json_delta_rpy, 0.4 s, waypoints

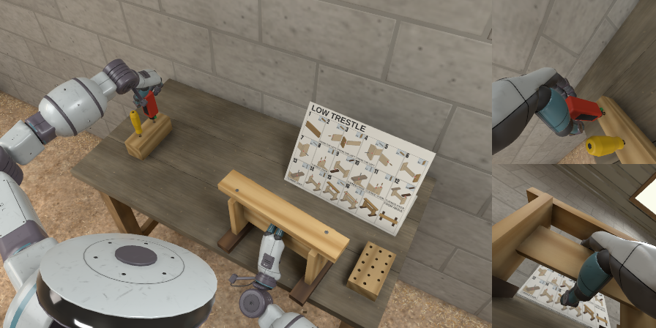R 640 1 99, 98 5 -17, 17 1 99, 97, tips 21 -1 153, 30 116 154, 6 116 154. L 807 663 203, 7 41 -91, -100 8 -4, 61, tips 21 -17 153, 30 -98 155, 5 -99 154. Base. Camera 7 -301 1222, 53 36 -77, 52 -85 -4

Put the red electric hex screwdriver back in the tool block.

{"right": {"position": {"x": -48.2, "y": -3.0, "z": 6.9}, "rotation": {"roll": 0.3, "pitch": -3.6, "yaw": 0.0}, "thumb": {"thumb_x": 0.1, "thumb_y": 0.1, "thumb_z": 0.0}, "index": {"index_x": 0.0, "index_y": -0.7, "index_z": 0.0}, "middle": {"middle_x": 0.1, "middle_y": 0.1, "middle_z": -0.1}}, "left": {"position": {"x": -6.4, "y": -19.4, "z": 65.3}, "rotation": {"roll": 0.0, "pitch": 0.0, "yaw": -0.1}, "thumb": {"thumb_x": 0.1, "thumb_y": -0.1, "thumb_z": 0.0}, "index": {"index_x": -0.3, "index_y": 0.0, "index_z": -0.7}, "middle": {"middle_x": 0.7, "middle_y": 0.6, "middle_z": -0.7}}, "base": {"forward": -0.1, "left": 0.0, "turn_left": 0.0}}
